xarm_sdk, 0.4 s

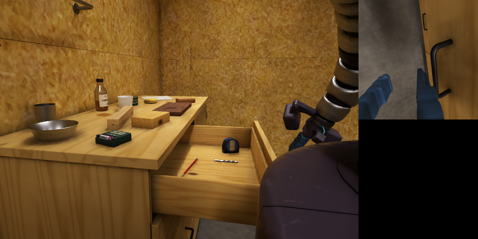R 696 -38 41, 26 39 -88, -1 91 41, 54. Camera -113 163 369, 95 21 -21, 21 -98 -1
arm.set_servo_cartesian([695.5, -38.4, 40.5, 155.2, 13.7, 174.1])
arm.set_gripper_position(394)

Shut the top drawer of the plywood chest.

arm.set_servo_cartesian([695.8, 18.6, 40.3, 155.1, 13.7, 174.1])
